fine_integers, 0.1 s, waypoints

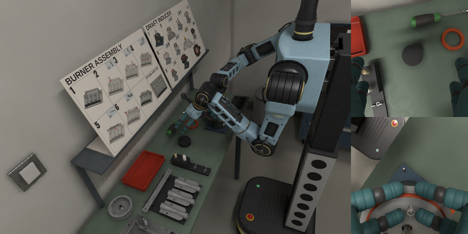R 352 19 87, -4 6 -100, 79 62 0, 10, tips 19 -13 109, 19 13 109, -19 14 109, -19 -14 109. L 447 186 185, 48 -12 -87, -25 -97 0, 112, tips 19 66 131, 19 -66 131, -19 -66 131, -19 66 132. Base. Camera 49 920 876, 42 -66 -62, -89 -44 -13
35198,1907,8712,-13475,-27676,-553,1015,1859,-1317,10931,1857,1318,10917,-1857,1422,10922,-1857,-1352,10882,44740,18600,18464,29501,-3677,7885,11170,1851,6641,13139,1857,-6602,13120,-1857,-6584,13110,-1857,6590,13155,0,0,0

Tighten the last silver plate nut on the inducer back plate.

34651,1263,8659,-6756,-29888,-289,907,1859,-1283,10949,1857,1328,10909,-1857,1270,10895,-1857,-1364,10874,44723,18543,18474,29512,-3683,7887,11170,1852,6600,13116,1857,-6643,13096,-1857,-6579,13115,-1857,6559,13143,21,-68,-7
